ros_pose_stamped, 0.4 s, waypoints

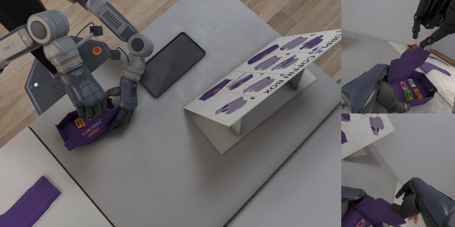R 485 67 182, 32 -28 -91, 94 21 26, 6, tips 15 31 124, 15 62 126, 6 44 74, -10 40 66, -21 39 60. L 448 78 38, -9 -86 -50, -99 11 0, 76, tips 16 0 124, 21 -92 125, 4 -90 125, -13 -86 121, -28 -88 109. Base. Camera 758 126 916, -22 14 -97, 54 84 0
right_pose: {position: {x: 0.4846, y: 0.0672, z: 0.1824}, orientation: {x: 0.628, y: 0.748, z: -0.004, w: 0.215}}
right_gripper: {position: 0.0063}
right_thumb: {thumb_x: 0.0150, thumb_y: 0.0315, thumb_z: 0.1243}
right_index: {index_x: 0.0153, index_y: 0.0619, index_z: 0.1256}
right_middle: {middle_x: 0.0065, middle_y: 0.0437, middle_z: 0.0742}
right_ring: {ring_x: -0.0098, ring_y: 0.0402, ring_z: 0.0660}
right_little: {little_x: -0.0215, little_y: 0.0391, little_z: 0.0598}
left_pose: {position: {x: 0.4479, y: 0.0781, z: 0.0383}, orientation: {x: 0.579, y: -0.645, z: 0.333, w: 0.371}}
left_gripper: {position: 0.0763}
left_thumb: {thumb_x: 0.0158, thumb_y: 0.0002, thumb_z: 0.1242}
left_index: {index_x: 0.0213, index_y: -0.0922, index_z: 0.1250}
left_middle: {middle_x: 0.0040, middle_y: -0.0899, middle_z: 0.1253}
left_ring: {ring_x: -0.0129, ring_y: -0.0864, ring_z: 0.1214}
left_little: {little_x: -0.0276, little_y: -0.0883, little_z: 0.1091}
base: {forward: 0.0000, left: 0.0000, turn_left: 0.000}

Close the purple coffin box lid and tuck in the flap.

right_pose: {position: {x: 0.4840, y: 0.0600, z: 0.1613}, orientation: {x: 0.618, y: 0.754, z: 0.004, w: 0.223}}
right_gripper: {position: 0.0064}
right_thumb: {thumb_x: 0.0150, thumb_y: 0.0314, thumb_z: 0.1244}
right_index: {index_x: 0.0151, index_y: 0.0624, index_z: 0.1257}
right_middle: {middle_x: 0.0064, middle_y: 0.0437, middle_z: 0.0747}
right_ring: {ring_x: -0.0098, ring_y: 0.0400, ring_z: 0.0665}
right_little: {little_x: -0.0210, little_y: 0.0390, little_z: 0.0601}
left_pose: {position: {x: 0.4473, y: 0.0777, z: 0.0376}, orientation: {x: 0.579, y: -0.644, z: 0.333, w: 0.372}}
left_gripper: {position: 0.0613}
left_thumb: {thumb_x: 0.0154, thumb_y: -0.0101, thumb_z: 0.1251}
left_index: {index_x: 0.0211, index_y: -0.0872, index_z: 0.1253}
left_middle: {middle_x: 0.0038, middle_y: -0.0872, middle_z: 0.1252}
left_ring: {ring_x: -0.0128, ring_y: -0.0849, ring_z: 0.1213}
left_little: {little_x: -0.0275, little_y: -0.0864, little_z: 0.1097}
base: {forward: 0.0000, left: -0.0001, turn_left: 0.000}
